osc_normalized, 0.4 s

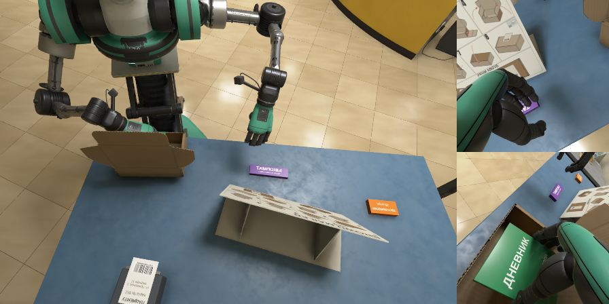R 428 6 885, 1 2 -100, 16 99 2, 96, tips 14 -14 122, 21 102 125, 4 102 125, -12 102 122, -28 98 106. L 467 365 926, -18 -10 -98, -94 31 14, 32, tips 15 -24 124, 21 -71 125, 4 -71 125, -13 -71 122, -28 -73 109. Base. Camera 949 172 1631, -51 13 -85, 18 98 4

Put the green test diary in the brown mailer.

[0.022, 0.008, -0.160, 0.013, 0.004, 0.001, -0.80, 0.006, -0.001, -0.001, 0.000, 0.000, 0.000, 0.000, 0.000, 0.000, -0.008, 0.000, -0.001, 0.000, 0.000, 0.000, 0.000, 0.000, 0.000, 0.000, 0.000, 0.000, 0.33, 0.000, 0.000, 0.000, 0.000, 0.000, 0.000, 0.000, 0.000, 0.000, 0.000, 0.000, 0.000, 0.000, 0.000, 0.000, 0.000, 0.000, 0.000]
